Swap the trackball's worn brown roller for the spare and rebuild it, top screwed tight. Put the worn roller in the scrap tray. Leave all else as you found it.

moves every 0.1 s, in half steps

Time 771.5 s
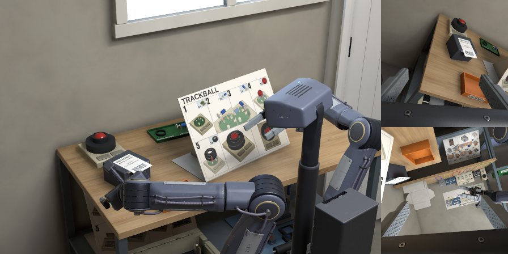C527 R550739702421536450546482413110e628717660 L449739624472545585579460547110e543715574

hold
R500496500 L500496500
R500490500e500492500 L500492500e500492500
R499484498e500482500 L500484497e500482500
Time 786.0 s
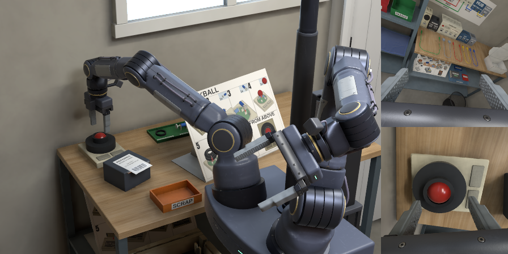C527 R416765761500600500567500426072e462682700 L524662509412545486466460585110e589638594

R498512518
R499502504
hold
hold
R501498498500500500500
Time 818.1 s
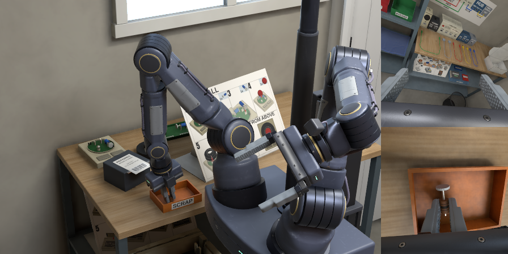C527 R481788681516597519582477552013e473654657 L524662509412545486466460585110e589638594

hold
hold
hold
R501500498500500500510
hold
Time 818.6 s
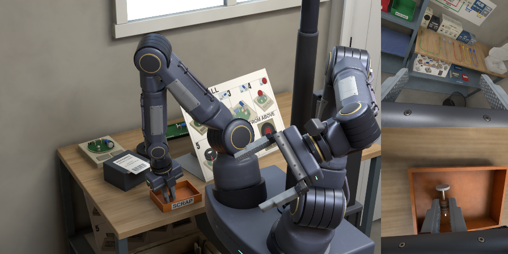C527 R481788681516597519582477552013e473654657 L525662509412545486466460585110e589638594

hold
R502498501
hold
hold
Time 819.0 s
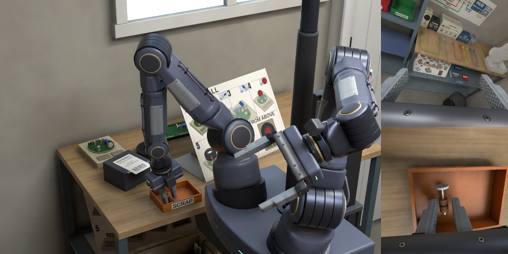C527 R481788681516597519582477552023e473654657 L525662509412545486466460585110e589638594

R502488501
R500468500
R494448506499498502500
R480432515499496504500
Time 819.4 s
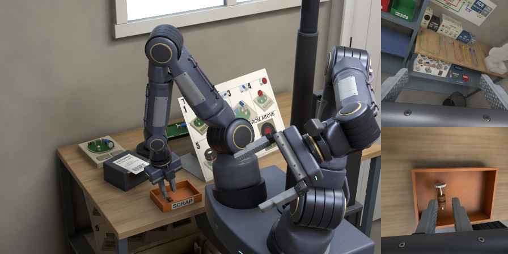C527 R480780682515597518582478553023e481648659 L524662508412545486466460585110e589638594

R461428529499492504500
R442436543500488507500
R426442552500484510500
R421442556500482510500
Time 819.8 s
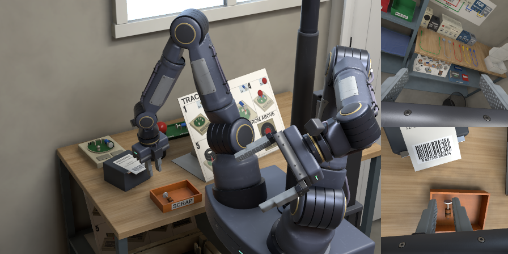C527 R466766691507598519577483561023e497640670 L525662509412545486466460585110e589638594

R423442557500482510500
R424444559500484510500
R426446563502482511500
R430448571503478509500
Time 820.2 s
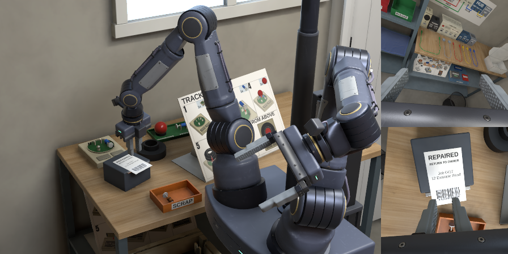C527 R450754704497598519569488571023e503639678 L525662509412545486466460585110e589638594

R440452578503474507500
R451458587504472505500
R459466596507470504500
R471472601508468503500
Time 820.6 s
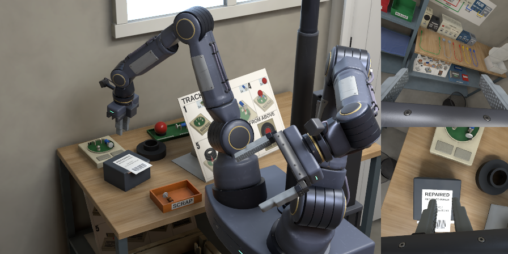C527 R440746723490597521553488584023e500640680 L525662509412545486466460585110e589638594

R482478606507464500500
R490484607509464497500
R498490610511464495500
R508496607511464495500
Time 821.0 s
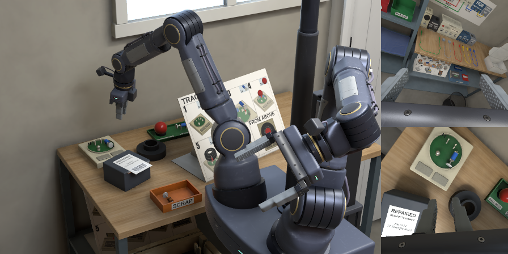C527 R438743747487596524529481594023e493645684 L525662509412545486466460585110e589638594

R517500608509464494500
R524504603510466492500
R532510603510466492500
R541516600508466491500
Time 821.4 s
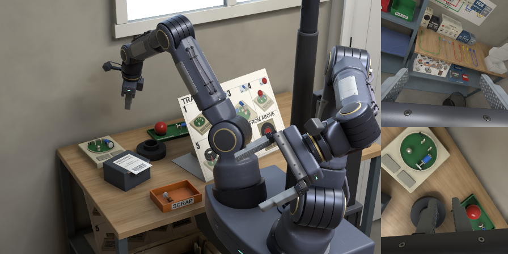C527 R443745769486595526504474597023e487651693 L525662509412545486466460585110e589638594

R552524595508468491500
R560530586507470493500
R566536574504472493500
R573542564503476492500
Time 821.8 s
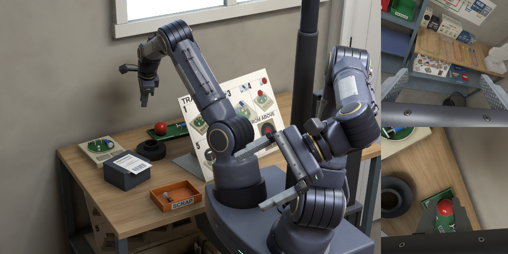C527 R456752787486595526481471594023e487659705 L525662509412545486466460585110e589638594

R580546554503480492500
R585550545502482494500
R585550538501482496500
R588554538499484494500
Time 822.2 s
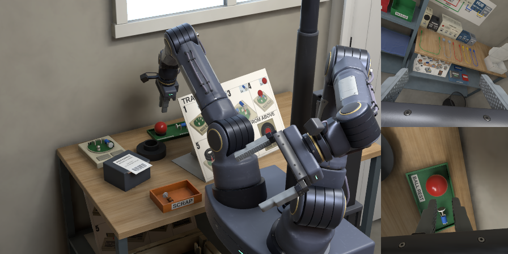C527 R474764797487596525467472590023e491665716 L525662509412545486466460585110e589638594

R583552534499486494500e521536543
R580550532501486496500e522538542
R567540526501488496500
R548528518501492496500
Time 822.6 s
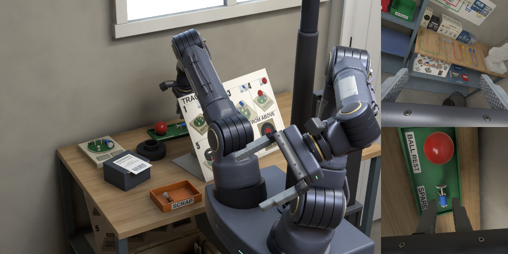C527 R490774804488597523458474587023e496673725 L525662509412545486466460585110e589638594

R529516510499494497500
hold
hold
R499498497
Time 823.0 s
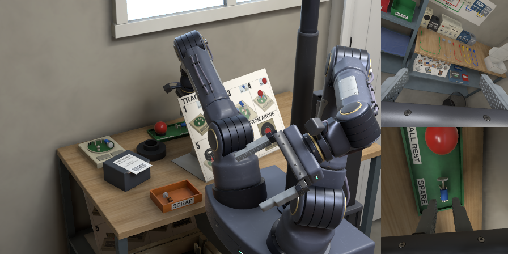C527 R492776805488597523456475586023e498675727 L525662509412545486466460585110e589638594

hold
hold
hold
R501498496
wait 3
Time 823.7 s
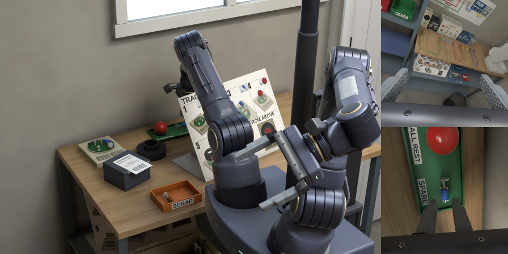C527 R492776805488597523456475586023e498675727 L525662509412545486466460585110e589638594

R499512502
R497526505
R496536507
R496536507
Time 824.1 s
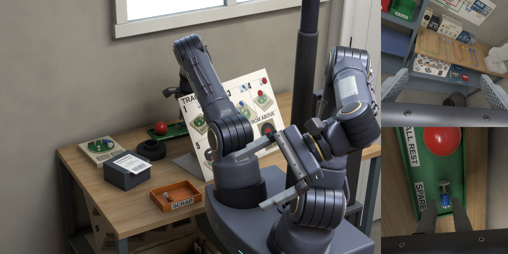C527 R491782806488597522456475586023e498678729 L525662509412545486466460585110e589638594

R497530508
R499524504
R499512502
hold
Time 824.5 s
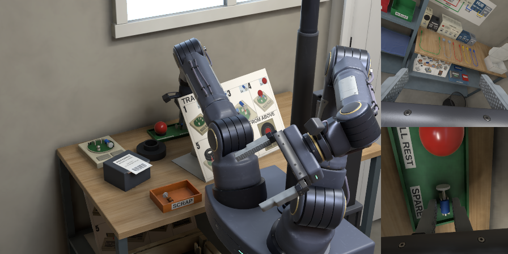C527 R491786807488597523456475586023e497683731 L525662509412545486466460585110e589638594

hold
hold
R501498498502500501477
hold
hold
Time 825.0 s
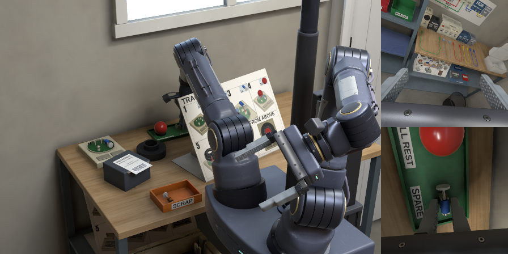C527 R491786807488597523456474586014e498682731 L525662509412545486466460585110e589638594

hold
hold
hold
R499488497
R499468497
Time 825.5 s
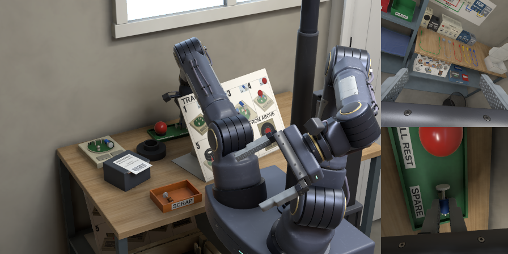C527 R490785807488596523456474586013e498682731 L525662509412545486466460585110e589638594

R490450493
R471440485502500501500
R449446475505498503500
R423460465508498506500
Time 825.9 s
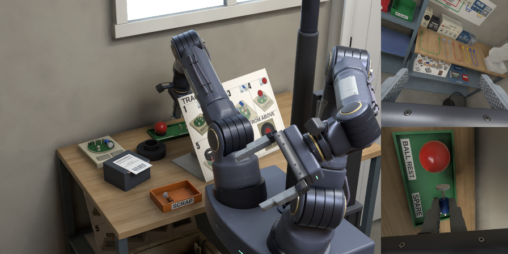C527 R482773804486596526456471585013e496674725 L525662509412545486466460585110e589638594

R411476457510498507500
R405480455510496507500
R409482456508496506500
R406486453506496506500
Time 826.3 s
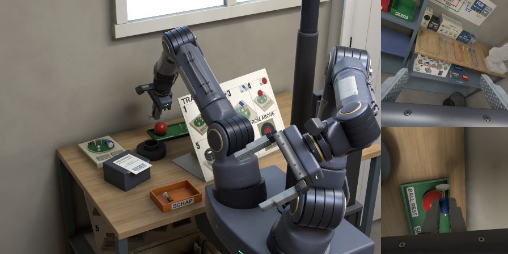C527 R462770794481593532456463582013e490668717 L525662509412545486466460585110e589638594

R406490453501496506500
R406494453497496508500
R407498452493496507500e464508478
R407502449488496507500
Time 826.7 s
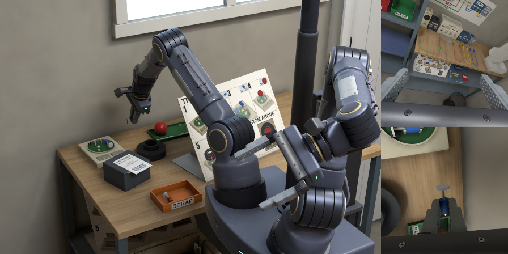C527 R441769784476593528455464582013e483667711 L525662509412545486466460585110e589638594

R407504449486494507500
R407506449483494508500
R411510450481494507500
R414510452481494507500
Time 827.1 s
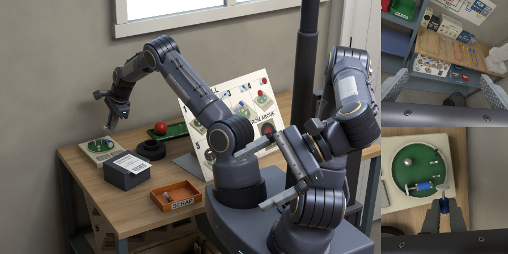C527 R421771773470594514453473584013e476673710 L525662509412545486466460585110e589638594

R427506458484494506500
R448502470488496504500
R472500481493498503500
R491500492
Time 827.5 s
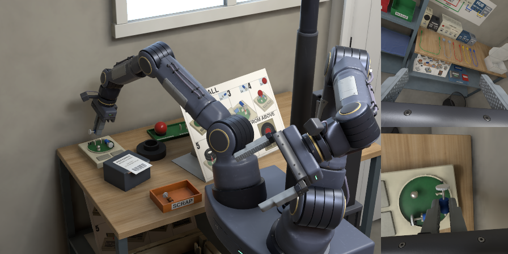C527 R411773768468595506452478585013e472678710 L524662509412545486466460585110e589638594

R498498499499500502500
hold
hold
R503508499
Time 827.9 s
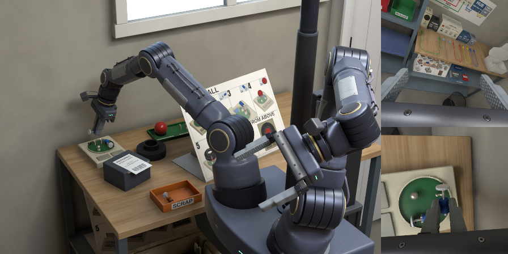C527 R411773768468594506452478585013e472678711 L524662509412545486466460585110e589638594

R504518501501500498500
R503524499
R503522499
R502516497
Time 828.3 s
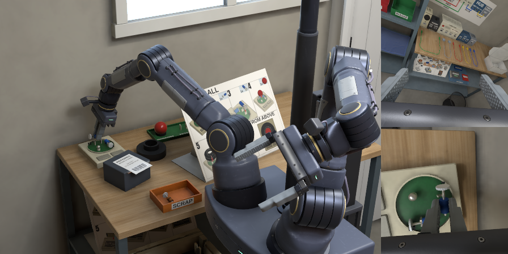C527 R411778768469595506452478585013e471681711 L524662509412545486466460585110e589638594

R501510498
R503506499
R503504499
R506504499
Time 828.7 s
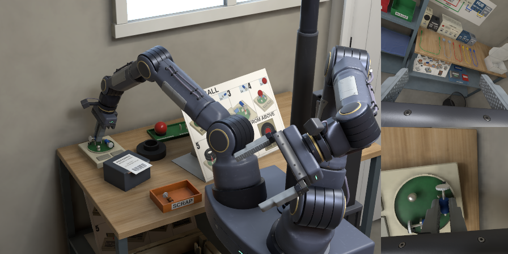C527 R411780768468595506452478585013e471682712 L524662509412545486466460585110e589638594

hold
R504498501501500498500
R505498503504500493500
R506500502510500485500
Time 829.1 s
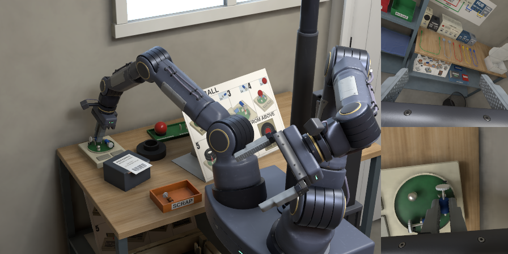C527 R412780768472596508451478584013e470682711 L525662509412545486466460585110e589638594

R504502501515500478500
R504502501517500475500
R503502502516500477500
R503502499510500485500
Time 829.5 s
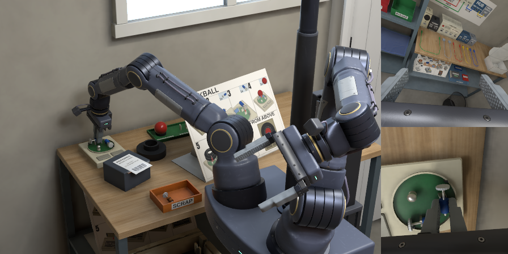C527 R412781768488597519447478582013e463685705 L524662509412545486466460585110e589638594

R503504499
R501506498
R501506498
hold
